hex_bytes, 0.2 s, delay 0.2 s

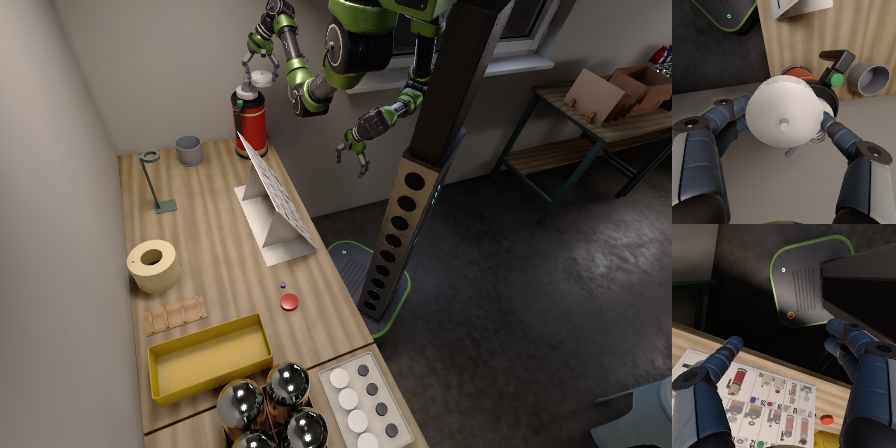R 150 872 1084, 0 100 0, 81 0 -58, 92, tips 0 -55 146, 12 54 147, -12 54 147. L -210 664 1317, 0 100 -1, -98 -1 -19, 70, tips 0 45 145, 12 -42 147, -12 -42 147. Base. Camera 1041, 8 74 67, 99 -11 0

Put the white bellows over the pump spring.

8008008008008008004568008008008008008008008008007598B187A8087F17FD905800800800800800800800800800800800800
